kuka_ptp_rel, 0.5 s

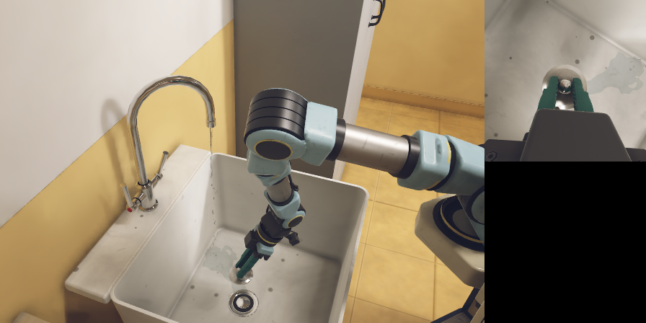R joints 26 69 -24 123 -39 -48 24, 517 -444 161, 45 -14 -88, -30 -95 0, 19. Torso joints 728. Camera 793 197 1099, -31 -71 -63, -91 41 0

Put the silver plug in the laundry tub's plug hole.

PTP_REL {A1 0.98, A2 9.96, A3 0.87, A4 -5.66, A5 3.39, A6 -3.95, A7 -2.83}
GRIP(0.0)
